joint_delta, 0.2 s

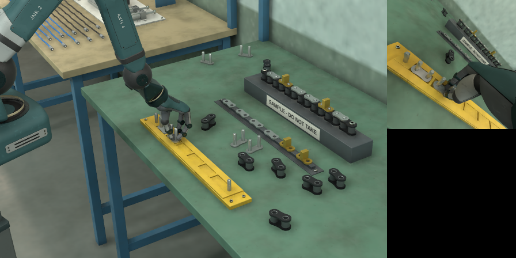R joints 21 38 129 -20 -1, 486 -151 37, -8 1 -100, 94 -35 -8, 1, tips 16 38 124, 22 54 126, 5 54 125. Torso joints 743. Base. Camera -561 -1305 950, 60 62 -50, 70 -72 -5

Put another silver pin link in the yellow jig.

R496504493502502499t500506498i499496499m500497499
